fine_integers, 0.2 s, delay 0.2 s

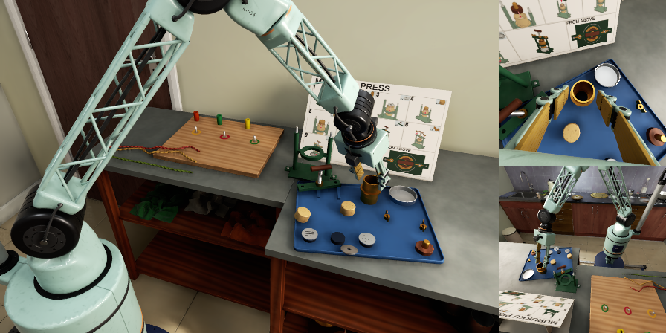R 583 -717 107, 45 -22 -87, -45 -89 -1, 69. Base. Camera -412 -680 806, 77 29 -57, 33 -94 -3
58307,-71721,10707,28542,-6755,7602,6866,0,0,0

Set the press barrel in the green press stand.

58300,-71712,9087,28406,-6831,7600,6865,5,-9,0
